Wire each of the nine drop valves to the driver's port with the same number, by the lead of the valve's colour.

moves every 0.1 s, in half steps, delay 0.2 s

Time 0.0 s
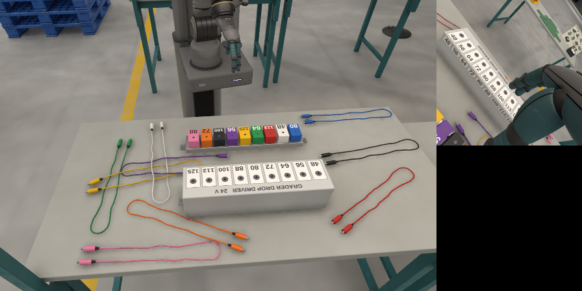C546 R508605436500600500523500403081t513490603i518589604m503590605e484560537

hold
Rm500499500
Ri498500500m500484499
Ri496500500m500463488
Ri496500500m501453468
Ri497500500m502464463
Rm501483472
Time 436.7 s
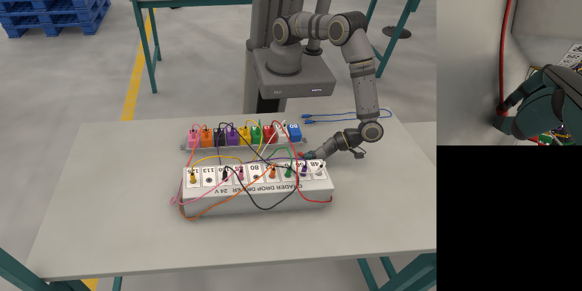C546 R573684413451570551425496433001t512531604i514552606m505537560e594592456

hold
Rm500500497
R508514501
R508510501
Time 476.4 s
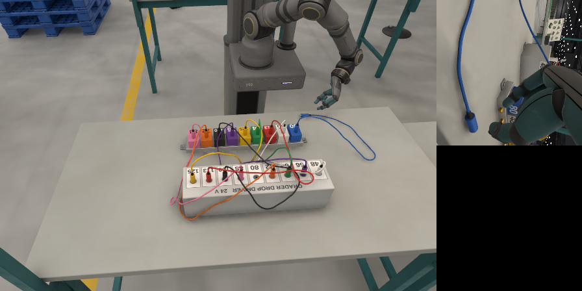C546 R595672469429571496503497400014t512521604i513558605m506537562e573581480

hold
R488514499t500501500i500498500
R476528498
R466542498502500500500t501506499i501493498m500500499
R462546497t500503500i500498500m500500501
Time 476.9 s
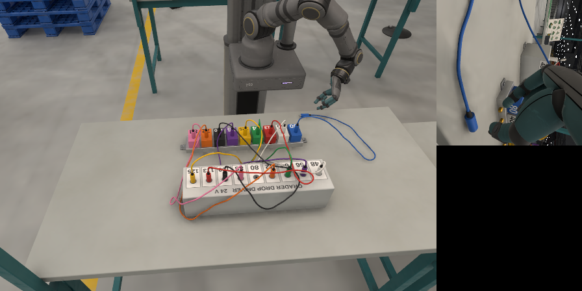C546 R595672469429571496503497400014t512521604i513557605m506537562e573581480

R462548497t500503499i500496499m499500500
R464546498t500499501i500502501m500500501
R474540498500500500500t500501500i500498500
R484530499t501508498i501492498m500500498e505524488
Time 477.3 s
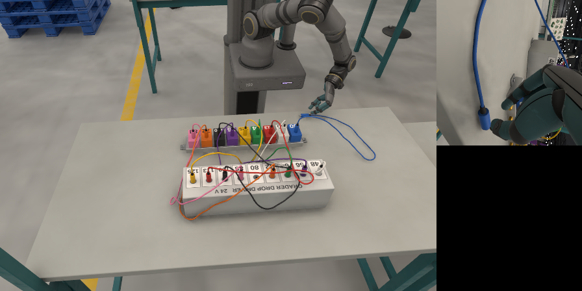C546 R589680468429570496503498400007t513525603i513553604m505537562e573585477

R492520499t500501500i499500500m499500500
Rt500498501i500503501m500500501
R498506500i499505501m500500501
Rt501499501i500502501
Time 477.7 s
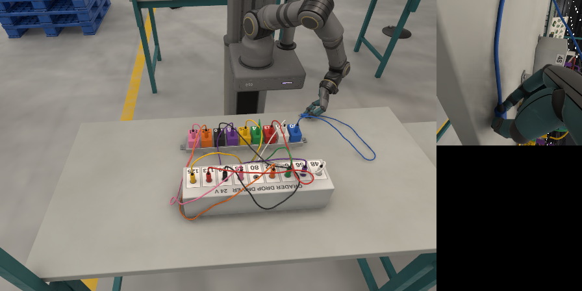C546 R587684468429570496503498400004t512527603i513550604m505537561e574587476

Rt502506499i501495499m500500498
Rt503513496i502488496m500500497
Rt503515495i503486495
Rt503514495i503485494m500500497
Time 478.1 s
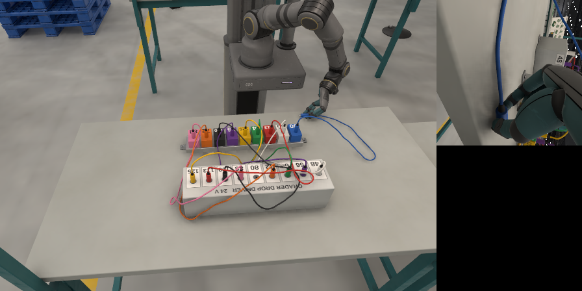C546 R587684468429570496503497400005t511526604i513551605m505537562e574588476

R498506500
R498508500t502513496m500500497
hold
R498506500
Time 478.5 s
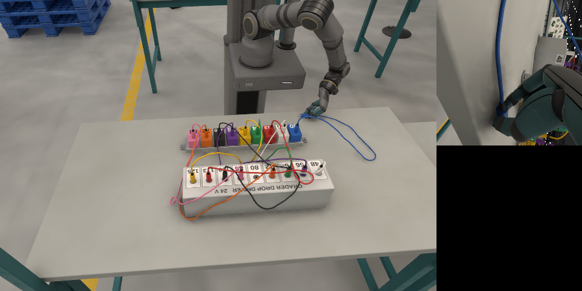C546 R587684468429570496503497400002t512529603i513550604m505537558e574588476

R498500500m500500498
R498494500
R498480500
R498466500m500500498
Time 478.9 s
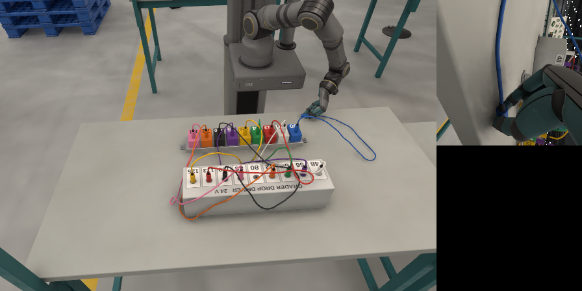C546 R587684468429570496503497400002t512529604i514550604m506537556e574588476

R498452500t502511497i501488496
R498446500t501505498i500493498m500501498
R498458500t501504499i500495499
hold
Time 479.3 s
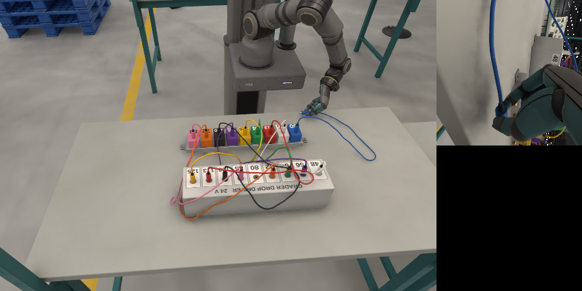C546 R587679468429571496503498400003t512528604i514550605m506537553e571583477

hold
Rt501506498i500493498
hold
hold
